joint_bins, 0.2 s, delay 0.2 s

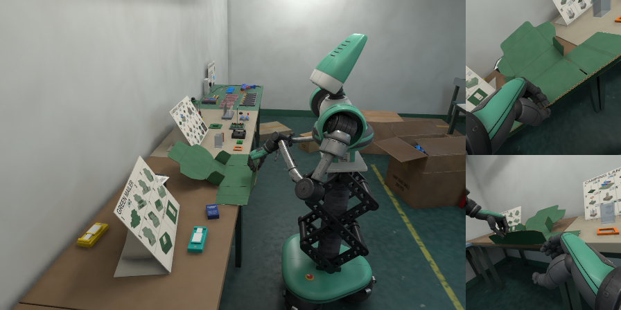R joints -28 26 19 104 121 -61 -47, 333 -240 16, 9 89 -45, 91 11 39, 49, tips 15 15 124, 21 79 126, 4 78 125, -13 79 122, -27 80 109. L joints 28 26 -51 128 4 -92 56, 407 21 70, 5 -8 -100, -100 6 -5, 2, tips 15 -36 124, 21 -53 125, 4 -53 124, -12 -51 121, -27 -52 109. Torso joints 258. Base. Camera 319 1517 824, 13 -90 -41, -99 -14 0

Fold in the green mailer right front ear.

128 128 128 128 128 128 128 129 128 128 128 128 128 128 128 128 128 128 128 128 128 128 128 128 128 128 128 128 128 128 63 128 136 128 128 119 129 128 119 129 128 117 128 127 119 128 128 128 128 128
